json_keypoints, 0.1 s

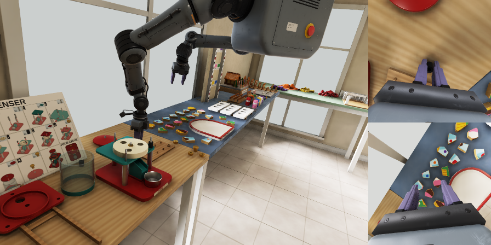R 626 27 280, 36 -10 -93, -25 -97 0, 57. L 398 346 21, 0 1 -100, 70 -71 -1, 17. Base. Camera -614 739 550, 79 -51 -35, -50 -86 12
{"right": {"points": [582.7, 38.6, 391.6, 636.2, 64.2, 280.4, 616.6, -10.3, 280.4]}, "left": {"points": [398.1, 345.5, 141.0, 410.8, 333.0, 20.9, 384.7, 359.4, 21.2]}, "base": [0.0, 0.0, 0.000]}

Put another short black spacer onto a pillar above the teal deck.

{"left": {"points": [397.6, 346.5, 151.0, 407.1, 337.3, 31.0, 387.6, 356.9, 31.1]}, "base": [0.1, 0.2, 0.000]}
